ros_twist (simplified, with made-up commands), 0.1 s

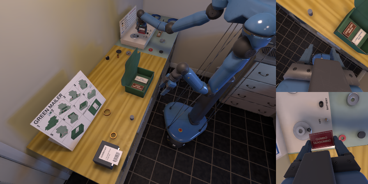R 544 -641 184, -13 -31 -94, -92 38 0, 76. L 456 200 215, 41 0 -91, 1 -100 0, 60. Base. Camera 678 832 1003, -5 -62 -79, -100 4 3

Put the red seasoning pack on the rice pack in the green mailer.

right_twist: {linear: {x: 0.000, y: 0.000, z: 0.000}, angular: {x: 0.00, y: 0.00, z: 0.00}}
right_gripper: {position: 0.073}
left_twist: {linear: {x: 0.000, y: 0.000, z: 0.000}, angular: {x: 0.00, y: 0.00, z: 0.00}}
left_gripper: {position: 0.060}
cmd_vel: {linear: {x: 0.111, y: 0.278}, angular: {z: -0.59}}
